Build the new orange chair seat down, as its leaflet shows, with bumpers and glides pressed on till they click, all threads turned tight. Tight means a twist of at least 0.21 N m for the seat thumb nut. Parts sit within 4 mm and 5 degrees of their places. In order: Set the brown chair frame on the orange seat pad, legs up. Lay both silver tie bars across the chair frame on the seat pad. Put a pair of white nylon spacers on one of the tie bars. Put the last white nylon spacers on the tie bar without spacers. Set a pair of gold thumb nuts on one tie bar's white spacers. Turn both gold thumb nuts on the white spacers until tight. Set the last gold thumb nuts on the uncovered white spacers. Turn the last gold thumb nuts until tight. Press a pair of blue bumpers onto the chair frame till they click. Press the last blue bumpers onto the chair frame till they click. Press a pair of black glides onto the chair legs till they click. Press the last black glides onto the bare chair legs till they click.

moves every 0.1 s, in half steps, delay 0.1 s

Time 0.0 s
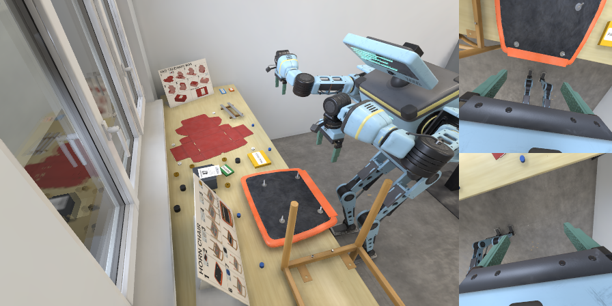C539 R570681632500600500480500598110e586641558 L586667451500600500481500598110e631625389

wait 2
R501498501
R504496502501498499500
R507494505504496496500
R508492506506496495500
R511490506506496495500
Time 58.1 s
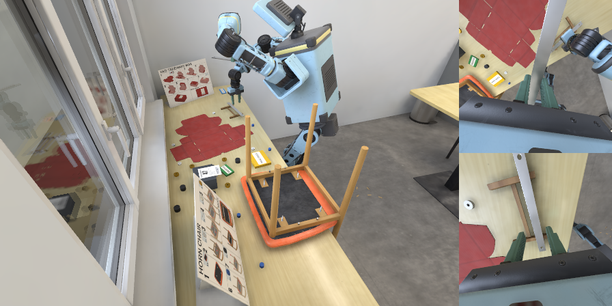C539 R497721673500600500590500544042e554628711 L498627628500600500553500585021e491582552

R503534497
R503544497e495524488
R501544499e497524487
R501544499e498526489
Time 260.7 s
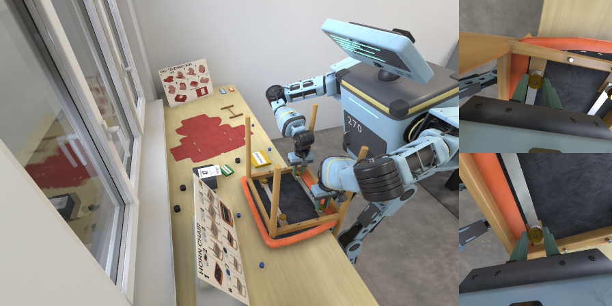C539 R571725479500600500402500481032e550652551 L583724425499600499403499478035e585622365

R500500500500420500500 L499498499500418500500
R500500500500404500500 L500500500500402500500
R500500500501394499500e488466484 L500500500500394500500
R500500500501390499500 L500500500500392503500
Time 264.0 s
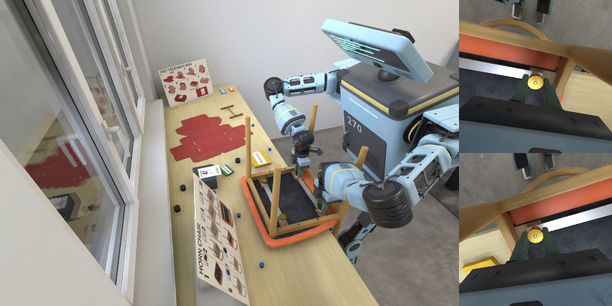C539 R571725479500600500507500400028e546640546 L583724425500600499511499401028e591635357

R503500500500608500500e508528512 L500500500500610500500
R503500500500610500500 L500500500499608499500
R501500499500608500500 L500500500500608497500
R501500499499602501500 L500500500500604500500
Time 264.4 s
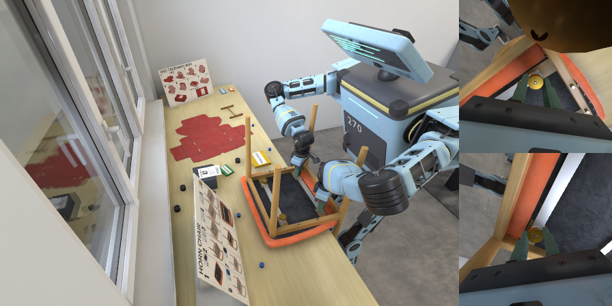C539 R571725479500600500431500427028e548647549 L583724425500600499435499424028e587628361

R501500499499582501500 L500500500500582500500
R501500499500558500500 L500500500500558497500
R501500499500532500500 L500498500500532500500
hold
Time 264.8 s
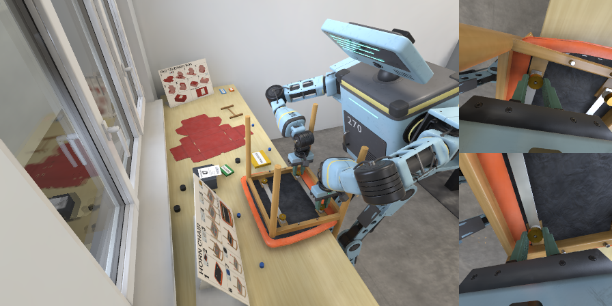C539 R571725479500600500402500481028e550652551 L583724425500600499403499477028e585623364

hold
hold
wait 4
R501500499500484500510e496488496 L500496500500484500510
R501500499500464500500 L500496500500466500500
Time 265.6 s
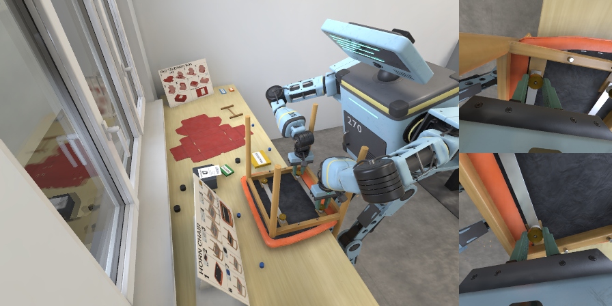C539 R571725479500600500401500486028e550653551 L583724425499600499402499482028e585623364

R501500499500440500500 L500498500500440500500
R500500500500418500500 L501502499500418500500e507522486
R499498499499404499500 L500500500500404500500
R500500500501396499500e488466487 L500500500500394500500
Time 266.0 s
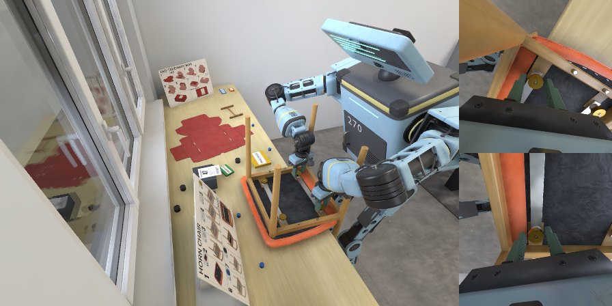C539 R571725479499600500416499446038e549649550 L583724425500600499418499442038e586626362

R500500500501392499500 L500500500499390501500
R500500500500390500500 L500502500500390503500
R501500501500390500500 L501502499500392503500
R500498500500390500500e490462480 L500500500500392500500
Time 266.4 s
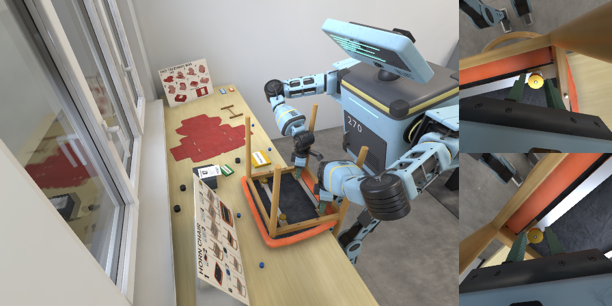C539 R571725479500600500481500402038e546642547 L583724425500600499485499401038e589633358

R499500499501392499500 L500500500500390500500
R499500499501392499500 L500500500499390501500e512526489
R500500500501390499500 L500500500499390501500
R500498500500390500500 L500500500501392501500
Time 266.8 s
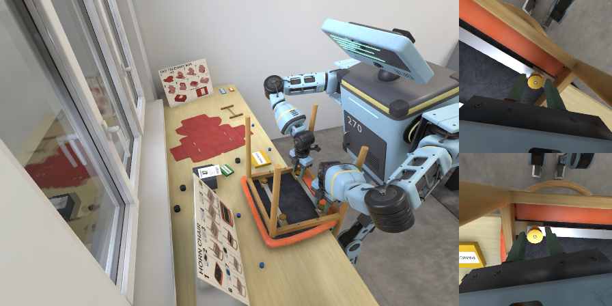C539 R571725479500600500559501419038e545635542 L583724425500600499563499422038e593639355

R500500500499392499500 L500502500501392501500e515528490
R500500500501398499500 L500500500499398501500
R500500500501418499500 L500500500499418501500
R500498500500442500500 L500500500500442500500
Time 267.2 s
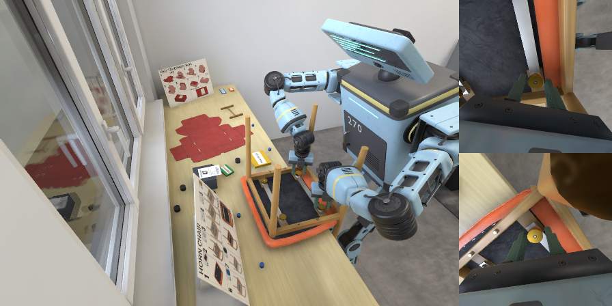C539 R571725479499600500599501487038e544628537 L583724425500600499600500491038e596646353

R500500500500470500500 L500500500500470500500
R500500500500490500500 L500500500500490500500
hold
hold
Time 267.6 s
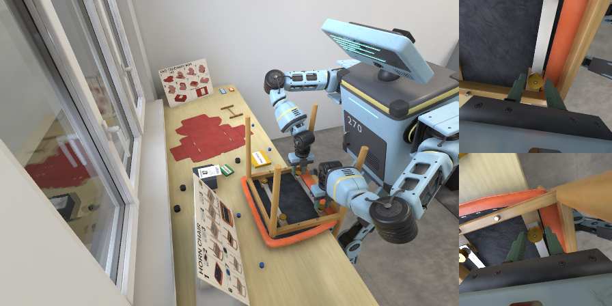C539 R571725479499600500599500515038e544626536 L583724425500600499598500519038e597648353

hold
hold
hold
L500502500
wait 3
